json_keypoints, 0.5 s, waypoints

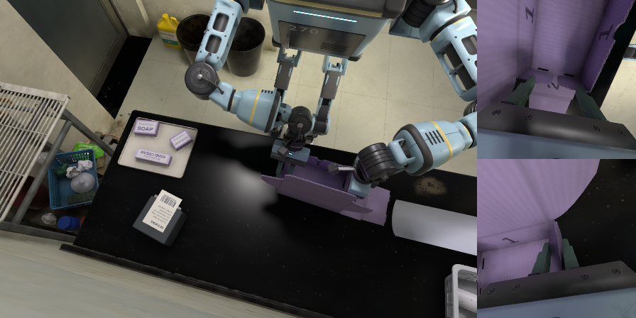R 535 -1 46, 65 -3 -76, -6 -100 -1, 23. L 517 206 79, 1 0 -100, -100 7 -1, 81. Base. Camera 845 -9 941, -35 -16 -92, -28 96 -5
{"right": {"points": [457.7, 3.1, 137.8, 536.5, 20.7, 46.6, 534.1, -21.9, 46.2]}, "left": {"points": [515.6, 205.6, 198.9, 466.4, 209.3, 78.4, 566.9, 202.2, 79.3]}, "base": [0.0, 0.0, 0.000]}

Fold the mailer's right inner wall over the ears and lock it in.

{"right": {"points": [458.8, -4.2, 135.6, 536.3, 6.7, 43.5, 534.6, -22.6, 43.2]}, "left": {"points": [517.3, 205.7, 190.9, 466.4, 209.4, 71.1, 567.2, 202.2, 70.7]}}
